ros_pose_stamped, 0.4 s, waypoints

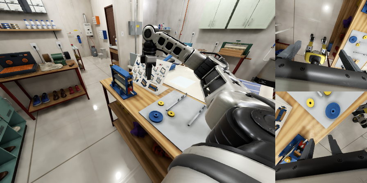R 443 -416 272, 0 0 -100, -83 56 0, 40. L 403 16 531, 0 0 -100, 0 -100 0, 110. Base. Head -40 34. Camera 107 -57 496, 63 -53 -56, -64 -77 0
right_pose: {position: {x: 0.4430, y: -0.4160, z: 0.2724}, orientation: {x: 0.469, y: -0.883, z: -0.002, w: 0.001}}
right_gripper: {position: 0.0398}
left_pose: {position: {x: 0.4029, y: 0.0156, z: 0.5314}, orientation: {x: 1.000, y: 0.000, z: 0.001, w: 0.001}}
left_gripper: {position: 0.1100}
base: {forward: 0.0000, left: 0.0000, turn_left: 0.000}
head: {pan: -0.698, tilt: 0.600}

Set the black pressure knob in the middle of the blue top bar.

right_pose: {position: {x: 0.4429, y: -0.4160, z: 0.2725}, orientation: {x: 0.468, y: -0.884, z: -0.002, w: 0.002}}
left_pose: {position: {x: 0.4034, y: 0.0155, z: 0.5313}, orientation: {x: 1.000, y: 0.000, z: 0.001, w: 0.001}}
base: {forward: -0.1292, left: 0.0000, turn_left: 0.000}
